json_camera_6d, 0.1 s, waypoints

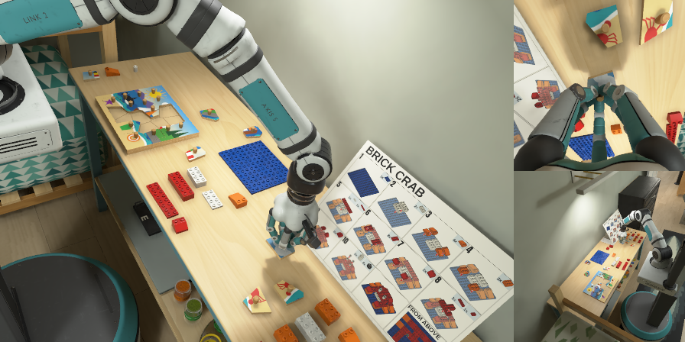R 67 160 918, -16 73 67, -78 -51 37, 9, tips 0 -10 147, 11 -3 148, 8 11 148, -8 11 147, -11 -4 147. Base. Camera 792, 16 -73 -67
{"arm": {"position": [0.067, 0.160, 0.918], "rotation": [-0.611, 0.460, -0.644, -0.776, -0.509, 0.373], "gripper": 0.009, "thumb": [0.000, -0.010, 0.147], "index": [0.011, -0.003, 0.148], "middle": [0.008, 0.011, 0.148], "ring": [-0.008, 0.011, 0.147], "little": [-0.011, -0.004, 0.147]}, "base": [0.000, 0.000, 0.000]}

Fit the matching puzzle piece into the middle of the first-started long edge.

{"arm": {"position": [0.014, 0.084, 0.956], "rotation": [-0.914, 0.146, -0.378, -0.372, -0.673, 0.639], "gripper": 0.000, "thumb": [0.000, 0.000, 0.141], "index": [-0.006, 0.002, 0.137], "middle": [-0.002, -0.004, 0.138], "ring": [0.002, -0.002, 0.138], "little": [0.002, 0.001, 0.138]}, "base": [0.000, 0.000, 0.000]}
